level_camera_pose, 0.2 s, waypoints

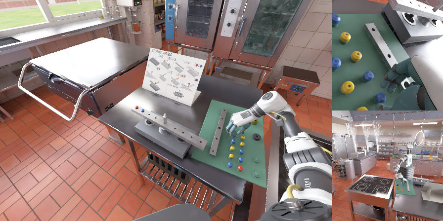R 361 581 438, 0 100 0, -100 0 -8, 25, tips 15 27 125, 24 67 125, 6 67 126, -10 40 66, -21 39 60. Base. Head -17 44. Camera 622, 0 69 72, 100 0 0
R590645359500600500400500492025t500500500i500500500m500500500r500500500l500500500 B500500500 E500500

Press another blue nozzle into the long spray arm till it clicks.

R590647360500600500400500492013t500506500i500495500m500494500 E504497
